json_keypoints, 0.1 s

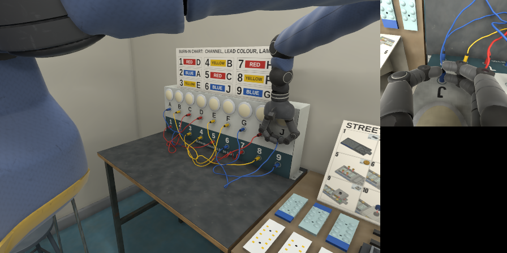R 729 -561 162, 13 -7 -99, 42 91 -1, 1, tips 0 -15 159, 15 6 158, -15 12 161. Base. Camera -148 -495 511, 89 31 -33, 32 -95 -1
{"arm": {"points": [712.7, -552.1, 280.9, 724.4, -570.4, 162.4, 733.3, -551.3, 162.2], "thumb": [0.0, -14.5, 159.4], "index": [15.2, 6.0, 158.3], "middle": [-15.2, 12.2, 160.6]}, "base": [0.0, 0.0, 0.000]}

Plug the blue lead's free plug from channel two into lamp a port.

{"arm": {"points": [713.9, -552.9, 280.4, 726.1, -570.7, 161.9, 734.6, -552.6, 161.8], "thumb": [0.0, -6.0, 153.6], "index": [15.2, 3.1, 156.8], "middle": [-15.2, 3.1, 156.8]}, "base": [0.1, -0.1, 0.000]}
